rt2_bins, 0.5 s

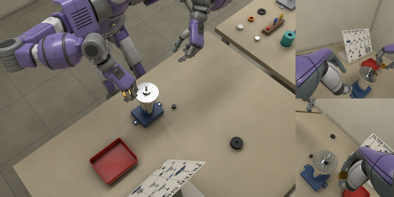R 475 -194 210, 0 0 -100, 94 34 0, 23, tips 15 29 124, 21 67 125, 4 66 126, -12 62 122. L 474 39 262, -15 -62 -77, -97 24 0, 21, tips 15 -22 124, 15 -72 125, 6 -44 74, -10 -40 66. Base. Camera 1044 -468 1142, -45 29 -84, 57 82 -2

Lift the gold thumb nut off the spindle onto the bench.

0 115 76 48 127 129 188 234 128 128 128 128 128 128 128 128 128 128 128 128 144 94 113 128 128 104 200 128 128 128 128 128 128 128 128 128 128 128 128 128 128 128
